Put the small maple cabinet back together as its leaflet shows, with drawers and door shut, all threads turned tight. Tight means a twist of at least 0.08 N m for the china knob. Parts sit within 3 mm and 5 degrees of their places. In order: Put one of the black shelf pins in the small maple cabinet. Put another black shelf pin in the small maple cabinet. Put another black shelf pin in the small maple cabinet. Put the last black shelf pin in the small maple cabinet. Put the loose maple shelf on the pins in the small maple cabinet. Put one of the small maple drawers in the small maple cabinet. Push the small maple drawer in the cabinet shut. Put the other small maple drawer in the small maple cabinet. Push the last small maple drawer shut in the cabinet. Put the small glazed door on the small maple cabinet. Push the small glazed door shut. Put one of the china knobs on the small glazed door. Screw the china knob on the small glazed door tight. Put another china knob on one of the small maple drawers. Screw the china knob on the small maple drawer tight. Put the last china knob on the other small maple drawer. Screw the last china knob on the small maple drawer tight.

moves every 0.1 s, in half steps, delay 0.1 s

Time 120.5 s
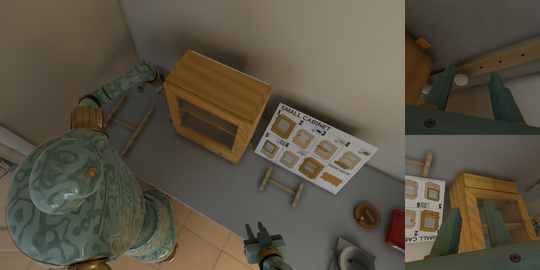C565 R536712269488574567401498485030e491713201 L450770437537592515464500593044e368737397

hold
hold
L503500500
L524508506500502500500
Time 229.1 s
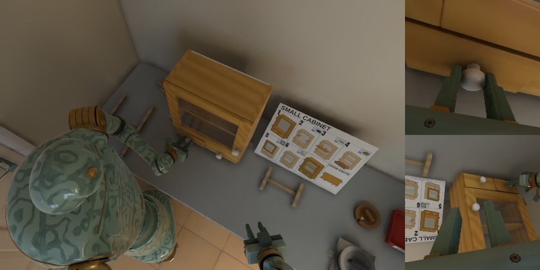C565 R537712269488574567401498485030e491713201 L478781373552542574582497443029e395756381

L502498499557548581500
L502498499555548579500e537478537
L502500499554546578500
L500500500554546578500
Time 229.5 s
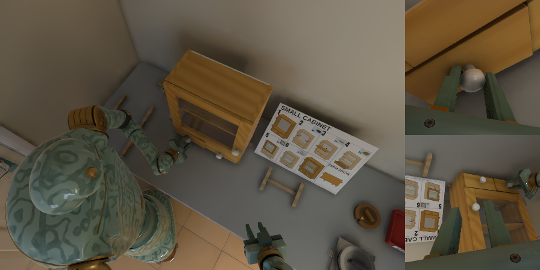C565 R536712269488574567401498485030e491713201 L478781372553542574540564435030e402752388

L500500500555546582500
L500498500554546580500
L500498500555546579500
L502500499557546581500
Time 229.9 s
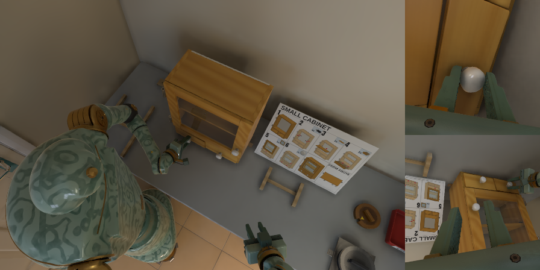C565 R536712269488574567401498485030e491713201 L478781372553543573474590466030e409748393

L506500498559550584500
L508504493558552585500
L509506492556552586500
L508512491549548584500e547472517
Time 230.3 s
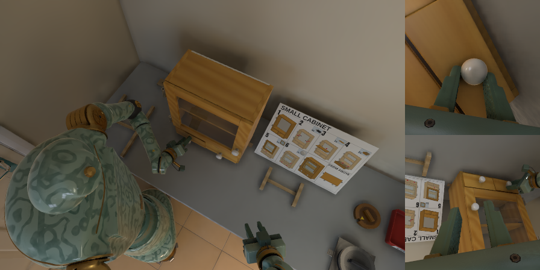C565 R536712270488574567401498485030e491713201 L477780373553539575425564519029e415745395

L508518491528532560500
L503524492505514530500
hold
L499512496
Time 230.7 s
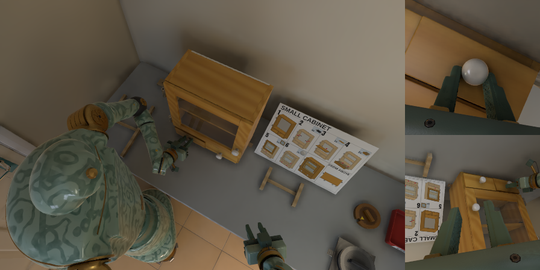C565 R537713269488574567401498485030e491713201 L478780372554540574416523548030e420742397

hold
L500510500
L503510503
hold
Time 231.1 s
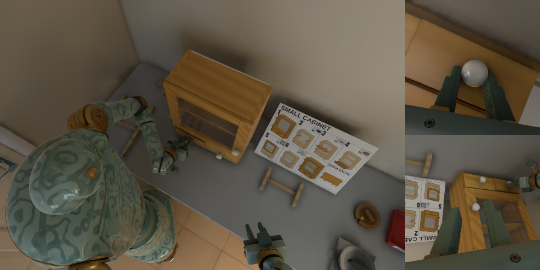C565 R536712269488574567401498485030e491713201 L478780372554541573416522549029e421741398

hold
hold
L501510504497500500513
L500510503
hold
